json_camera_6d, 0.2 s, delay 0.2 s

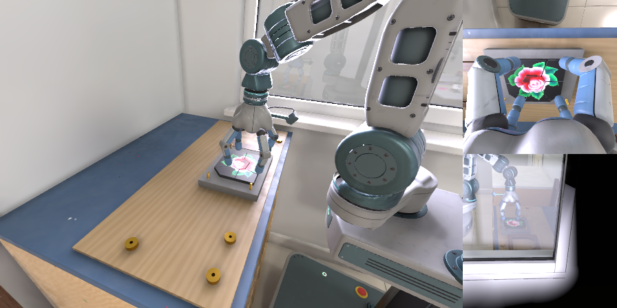R 48 5 600, -6 84 54, -91 18 -38, 101, tips 0 -60 157, 60 0 157, 0 60 157, -60 0 157. Base. Camera 393, 4 -86 -51
{"arm": {"position": [0.048, 0.005, 0.600], "rotation": [0.413, 0.509, -0.755, -0.909, 0.175, -0.379], "gripper": 0.101, "thumb": [0.000, -0.060, 0.157], "index": [0.060, 0.000, 0.157], "middle": [0.000, 0.060, 0.157], "ring": [-0.060, 0.000, 0.157]}, "base": [0.000, 0.000, 0.000]}

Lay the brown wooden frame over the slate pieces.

{"arm": {"position": [0.060, -0.071, 0.652], "rotation": [0.366, 0.747, -0.554, -0.907, 0.155, -0.391], "gripper": 0.102, "thumb": [0.000, -0.061, 0.157], "index": [0.061, 0.000, 0.157], "middle": [0.000, 0.060, 0.157], "ring": [-0.061, 0.000, 0.157]}, "base": [0.000, 0.000, 0.000]}
